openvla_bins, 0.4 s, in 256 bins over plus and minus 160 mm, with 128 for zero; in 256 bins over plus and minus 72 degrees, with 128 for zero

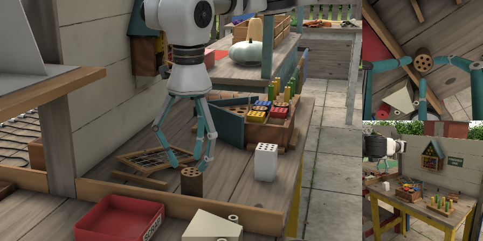R 20 82 834, 3 94 34, 99 -7 11, 50, tips 0 -31 199, 27 16 199, -27 16 199. Base. Camera 1310, -2 -94 -34

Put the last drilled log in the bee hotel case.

129 145 135 127 127 128 90 128 123 128 133 131 128 124 130 128 128 128 128
